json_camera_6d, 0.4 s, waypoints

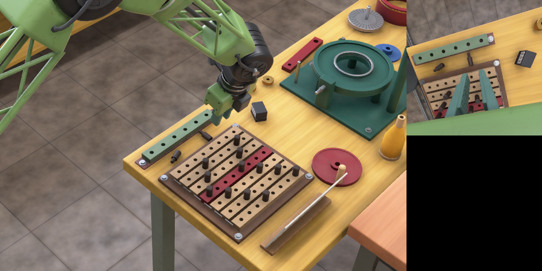R 36 -36 1530, -20 53 82, 71 -51 49, 21. Camera 1134, 4 -70 -71
{"arm": {"position": [0.036, -0.036, 1.530], "rotation": [-0.679, -0.680, 0.276, 0.707, -0.506, 0.494], "gripper": 0.021}}

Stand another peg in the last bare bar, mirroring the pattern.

{"arm": {"position": [0.010, -0.034, 1.553], "rotation": [-0.623, -0.769, 0.139, 0.721, -0.496, 0.484], "gripper": 0.021}}
